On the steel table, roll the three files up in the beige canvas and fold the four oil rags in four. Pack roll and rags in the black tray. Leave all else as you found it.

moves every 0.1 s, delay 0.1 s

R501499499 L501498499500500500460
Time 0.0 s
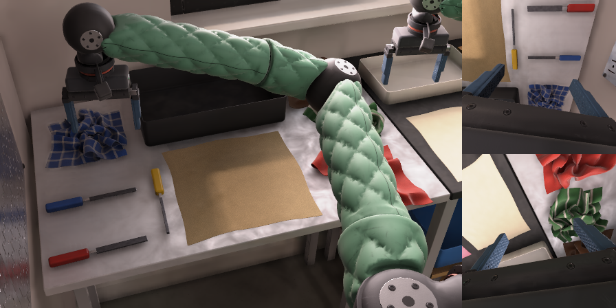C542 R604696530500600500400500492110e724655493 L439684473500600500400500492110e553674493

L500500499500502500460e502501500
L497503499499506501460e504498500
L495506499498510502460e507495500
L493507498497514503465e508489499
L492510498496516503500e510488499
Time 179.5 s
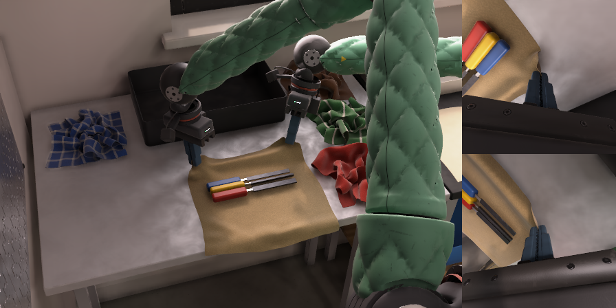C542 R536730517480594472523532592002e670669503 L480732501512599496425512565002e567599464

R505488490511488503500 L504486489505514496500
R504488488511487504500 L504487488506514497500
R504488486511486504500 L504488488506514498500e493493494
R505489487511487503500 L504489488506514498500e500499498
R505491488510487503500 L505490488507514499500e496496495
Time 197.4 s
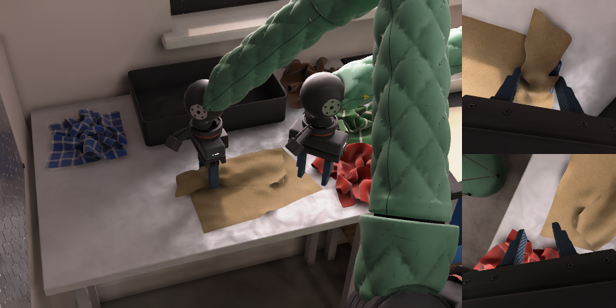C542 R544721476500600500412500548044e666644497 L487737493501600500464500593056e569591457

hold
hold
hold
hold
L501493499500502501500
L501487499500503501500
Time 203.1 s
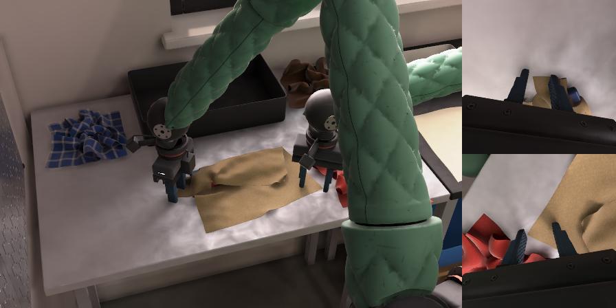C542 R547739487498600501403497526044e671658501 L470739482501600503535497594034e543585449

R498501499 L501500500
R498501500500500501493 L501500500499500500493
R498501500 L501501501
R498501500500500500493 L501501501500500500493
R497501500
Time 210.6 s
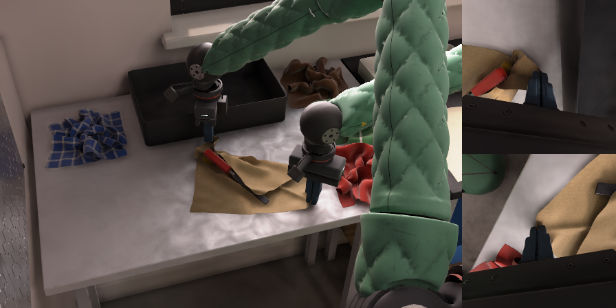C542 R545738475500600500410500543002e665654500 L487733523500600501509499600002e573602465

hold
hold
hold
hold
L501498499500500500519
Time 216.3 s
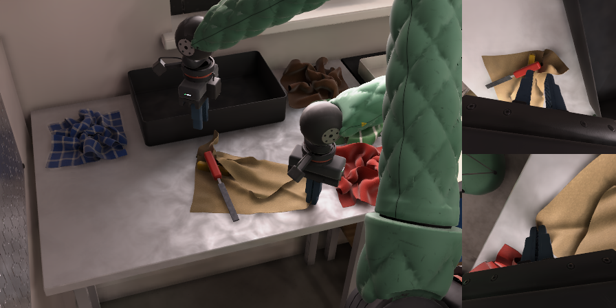C542 R545738475500600500410500543002e665654500 L483709508500600500536500593021e573584448

hold
hold
hold
hold
hold
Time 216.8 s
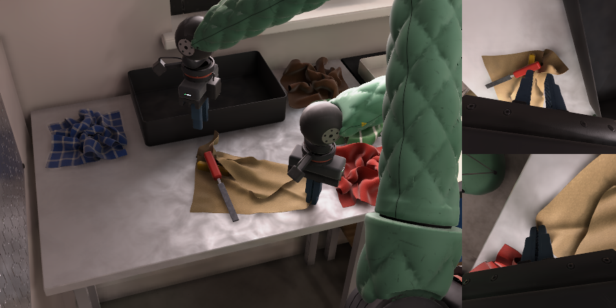C542 R545738475500600500410500543002e665654500 L483709508500600500536500593021e573584448

hold
hold
hold
hold
hold
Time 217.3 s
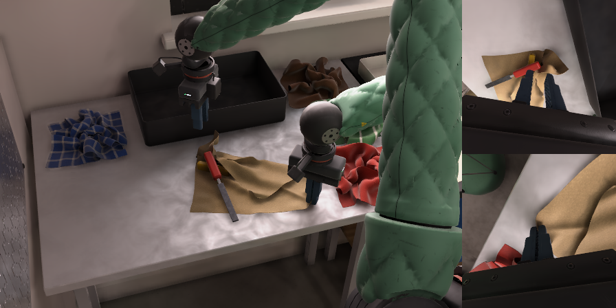C542 R545738475500600500410500543002e665654500 L483709508500600500536500593021e573584448

hold
hold
hold
hold
hold
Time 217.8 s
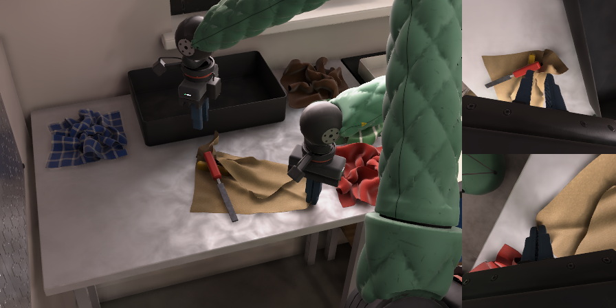C542 R545738475500600500410500543002e665654500 L483709508500600500536500593021e573584448

hold
hold
hold
hold
hold
hold
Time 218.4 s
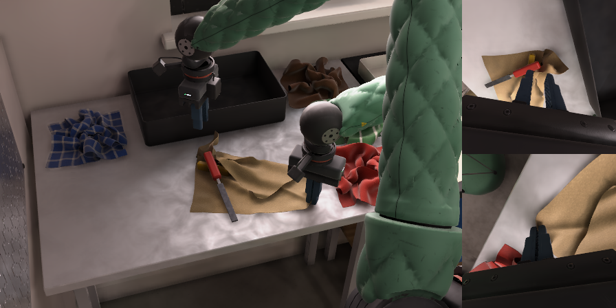C542 R545738475500600500410500543002e665654500 L483709508500600500536500593021e573584448

hold
hold
hold
hold
hold
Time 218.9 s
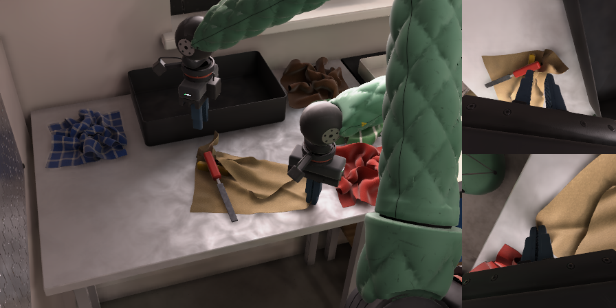C542 R545738475500600500410500543002e665654500 L483709508500600500536500593021e573584448

hold
hold
hold
hold
hold
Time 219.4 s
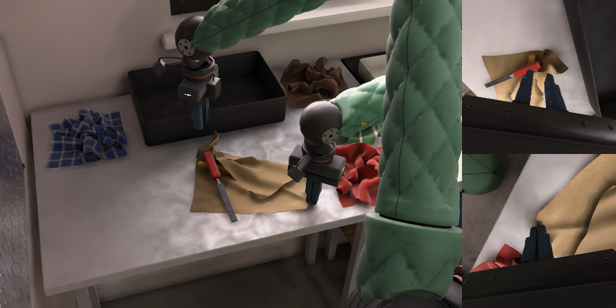C542 R545738475500600500410500543002e665654500 L483709508500600500536500593021e573584448

hold
hold
hold
hold
hold
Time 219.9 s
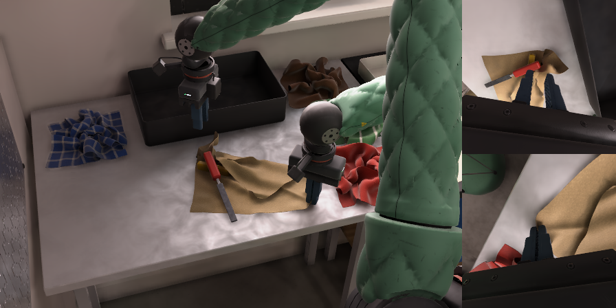C542 R545738475500600500410500543002e665654500 L483709508500600500536500593021e573584448

hold
hold
hold
hold
hold
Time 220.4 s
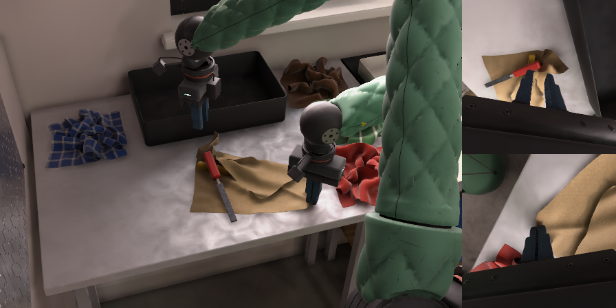C542 R545738475500600500410500543002e665654500 L483709508500600500536500593021e573584448

hold
hold
hold
hold
hold
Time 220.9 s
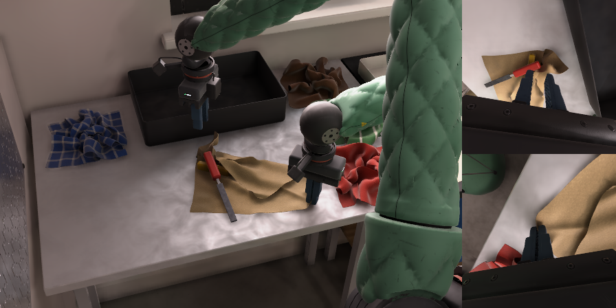C542 R545738475500600500410500543002e665654500 L483709508500600500536500593021e573584448

hold
hold
hold
hold
hold
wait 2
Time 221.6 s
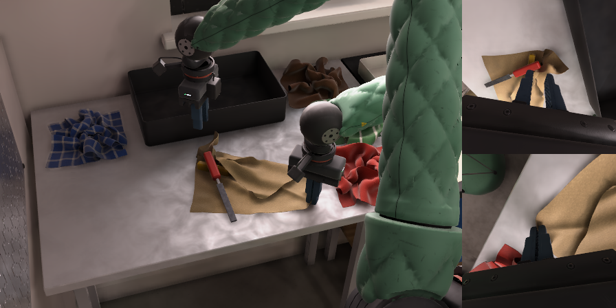C542 R545738475500600500410500543002e665654500 L483709508500600500536500593021e573584448

hold
hold
hold
hold
hold
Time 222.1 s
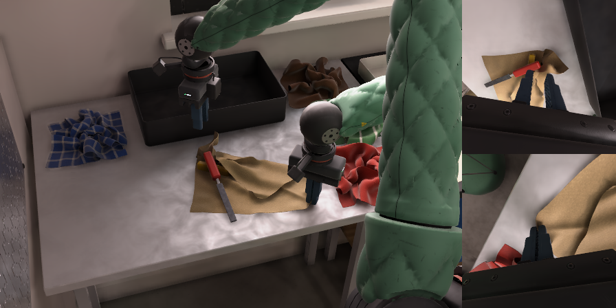C542 R545738475500600500410500543002e665654500 L483709508500600500536500593021e573584448

hold
hold
hold
hold
hold
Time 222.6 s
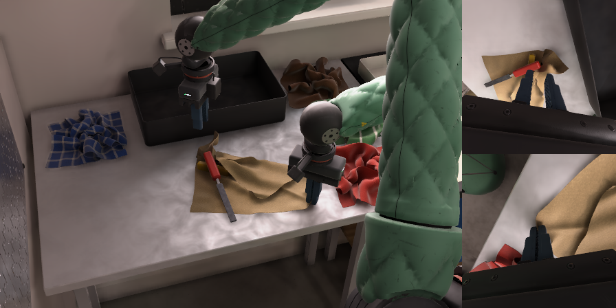C542 R545738475500600500410500543002e665654500 L483709508500600500536500593021e573584448

hold
hold
hold
hold
hold
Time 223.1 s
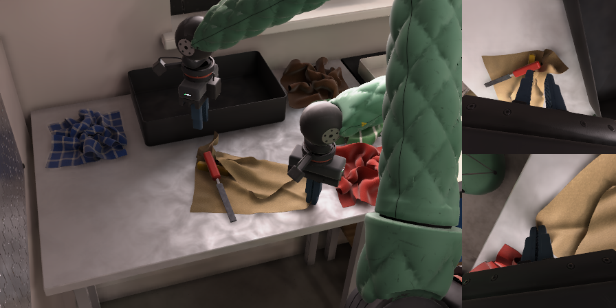C542 R545738475500600500410500543002e665654500 L483709508500600500536500593021e573584448

hold
hold
hold
hold
hold
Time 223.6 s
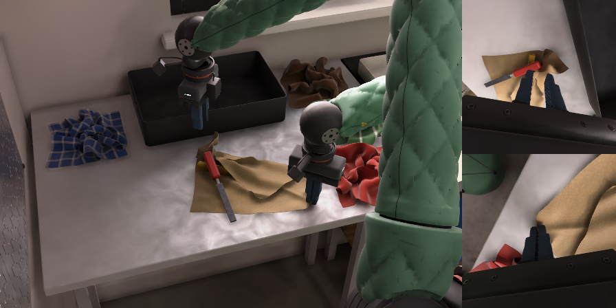C542 R545738475500600500410500543002e665654500 L483709508500600500536500593021e573584448

hold
hold
hold
hold
hold
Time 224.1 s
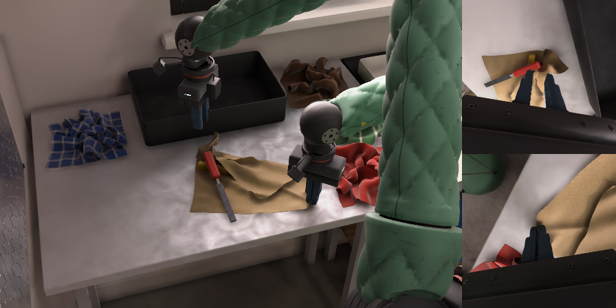C542 R545738475500600500410500543002e665654500 L483709508500600500536500593021e573584448

hold
hold
hold
hold
hold
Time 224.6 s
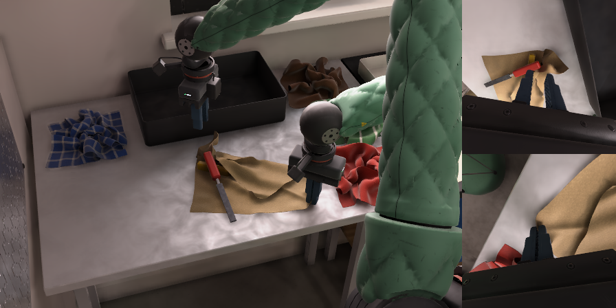C542 R545738475500600500410500543002e665654500 L483709508500600500536500593021e573584448

hold
hold
hold
hold
hold
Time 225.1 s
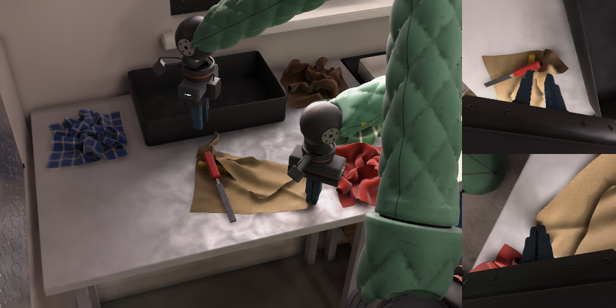C542 R545738475500600500410500543002e665654500 L483709508500600500536500593021e573584448

hold
hold
hold
hold
hold
hold
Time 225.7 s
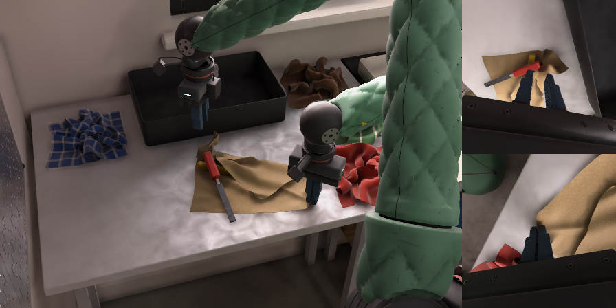C542 R545738475500600500410500543002e665654500 L483709508500600500536500593021e573584448

hold
hold
hold
hold
hold
hold
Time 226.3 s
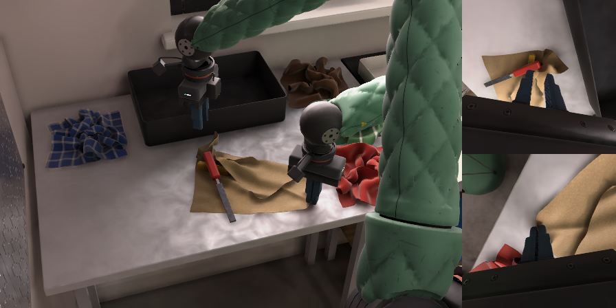C542 R545738475500600500410500543002e665654500 L483709508500600500536500593021e573584448

hold
hold
hold
hold
hold
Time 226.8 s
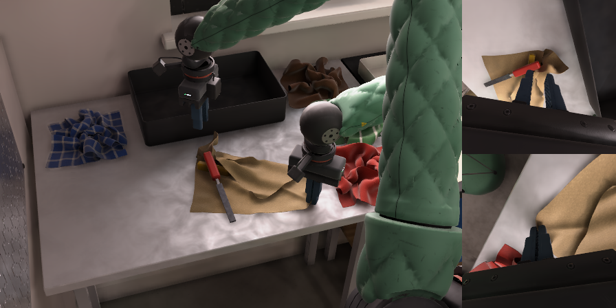C542 R545738475500600500410500543002e665654500 L483709508500600500536500593021e573584448

hold
hold
hold
hold
hold
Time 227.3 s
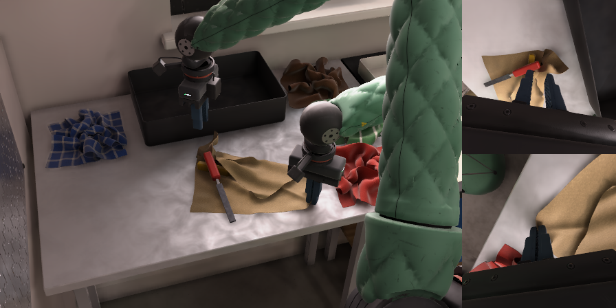C542 R545738475500600500410500543002e665654500 L483709508500600500536500593021e573584448

hold
hold
hold
hold
hold
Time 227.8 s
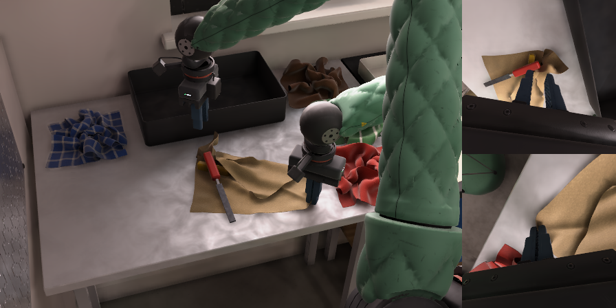C542 R545738475500600500410500543002e665654500 L483709508500600500536500593021e573584448

hold
hold
hold
hold
hold
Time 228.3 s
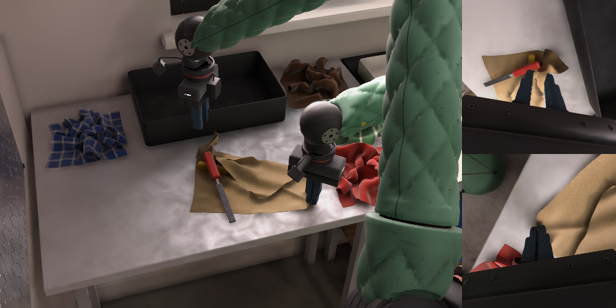C542 R545738475500600500410500543002e665654500 L483709508500600500536500593021e573584448

hold
hold
hold
hold
hold
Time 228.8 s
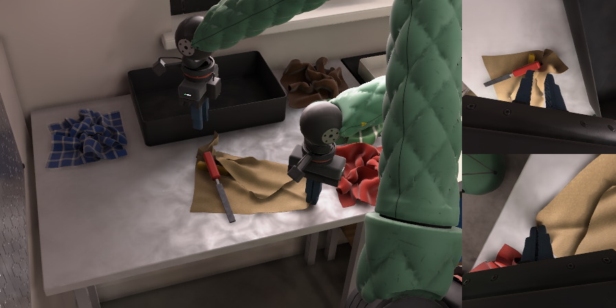C542 R545738475500600500410500543002e665654500 L483709508500600500536500593021e573584448

hold
hold
hold
hold
hold
hold
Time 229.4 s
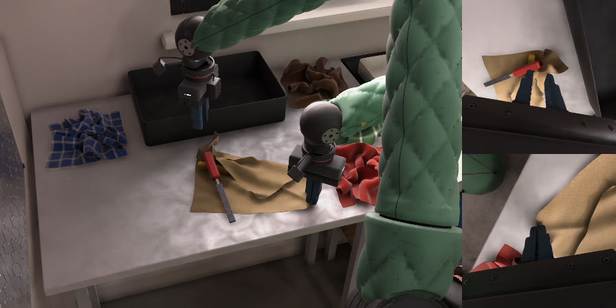C542 R545738475500600500410500543002e665654500 L483709508500600500536500593021e573584448

hold
hold
L501499499500501500516
L502501497500504500500
L503503494500508500500
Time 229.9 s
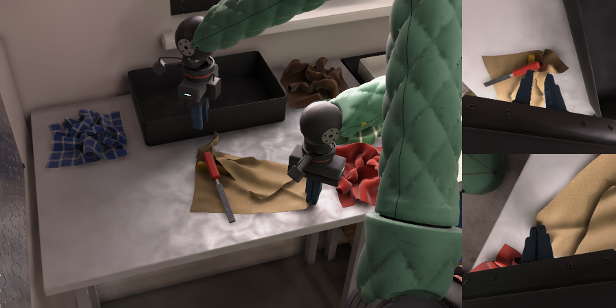C542 R545738475500600500410500543002e665654500 L483709507500600500538500593021e572584448

L505506491500513500500e488498500
L506508489500517501500e485496499
L506509488500518501500e485497499
L506510488500518500500e486499500
L507509489500518500500e493504505
